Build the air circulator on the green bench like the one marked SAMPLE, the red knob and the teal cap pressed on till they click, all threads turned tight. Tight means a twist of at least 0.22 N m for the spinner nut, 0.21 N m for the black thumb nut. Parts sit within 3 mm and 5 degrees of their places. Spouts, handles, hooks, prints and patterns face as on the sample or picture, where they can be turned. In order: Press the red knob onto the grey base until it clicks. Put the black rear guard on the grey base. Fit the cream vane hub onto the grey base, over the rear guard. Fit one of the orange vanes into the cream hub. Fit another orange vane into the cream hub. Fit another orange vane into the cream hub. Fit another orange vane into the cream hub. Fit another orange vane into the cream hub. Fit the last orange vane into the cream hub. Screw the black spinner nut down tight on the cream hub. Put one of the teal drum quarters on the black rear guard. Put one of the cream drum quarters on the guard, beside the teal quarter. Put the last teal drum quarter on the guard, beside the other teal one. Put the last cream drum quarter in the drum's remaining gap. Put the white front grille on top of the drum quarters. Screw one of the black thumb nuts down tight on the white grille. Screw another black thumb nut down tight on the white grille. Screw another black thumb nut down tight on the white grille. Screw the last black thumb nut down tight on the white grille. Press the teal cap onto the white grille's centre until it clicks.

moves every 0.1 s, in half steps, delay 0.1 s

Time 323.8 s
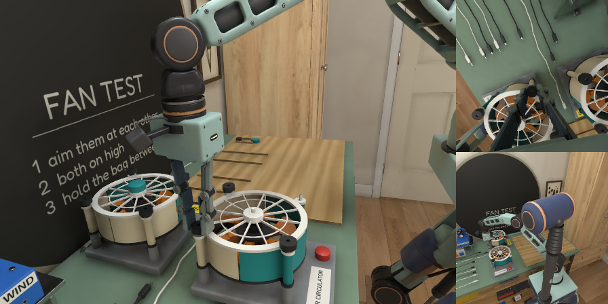C521 R483571358500600500425500567025e563476382

R498500499500610500500
R498500499500612500500e509500470
R498500499500612500500
R497500501500610500500
R497500501500608500500
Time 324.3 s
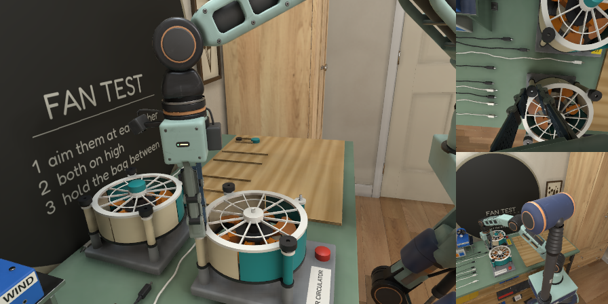C521 R483571358500600500522500598025e565476375

R497500501500608500500
R497500501500610500500
R497500501500612500500
R499500502500612500500
R499500502503612499500
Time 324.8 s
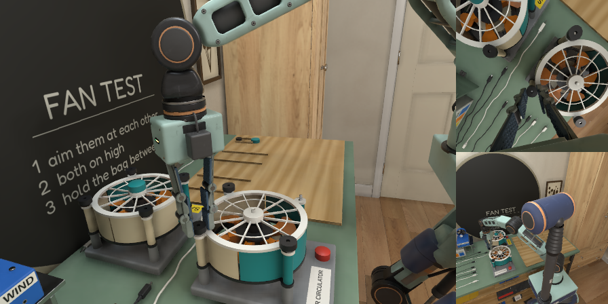C521 R483571358500600499595500530025e567477369

R499500502501612498500
R499500502500610500500
R499500502501612498500
R499500502501612498500
R499500502501608498500
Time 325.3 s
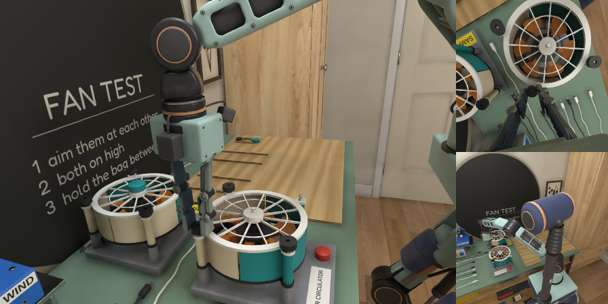C521 R483571358500600499565500424025e568480363

R500500500500604500500
R500500500500582500500e505512477
R500500500500556500500
R500500500500528500500
hold
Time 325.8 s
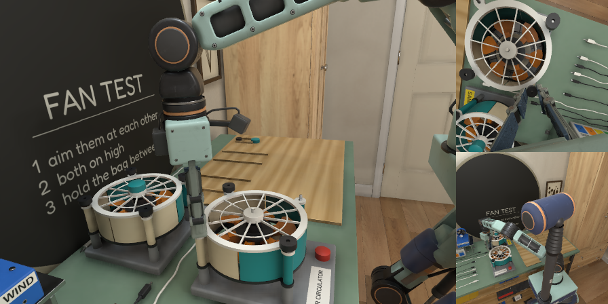C521 R483571358500600499515499401025e569482359

hold
R500500500500500500514
hold
hold
hold
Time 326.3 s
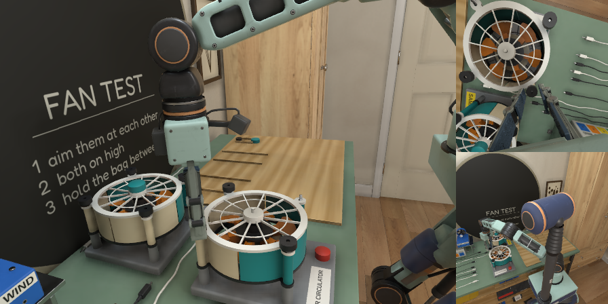C521 R483571358500600499515500401039e569482359

R500500500500496500500
R500500500500482500500
R500500500500462500500
R500500500500430500500
R500500500500406500500
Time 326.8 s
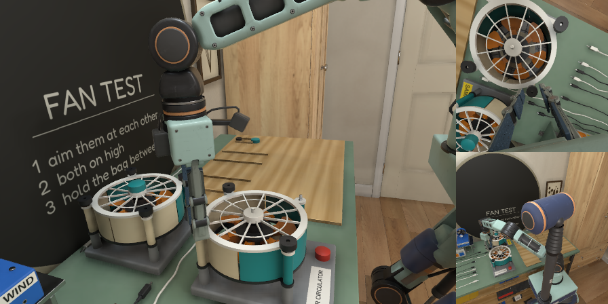C521 R483571358500600500544500410039e568481360

R499500502500394500500
R500500500500388500500
R500500500500388500500
R500500500500390500500
R500500500500390500500
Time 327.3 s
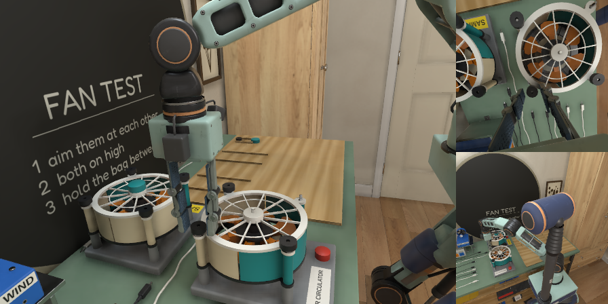C521 R483572358500600500600500493039e567478367

R500500500500390500500
R500500500500390500500
R500500500498390499500
R500500500498388499500
R500500500500390500500
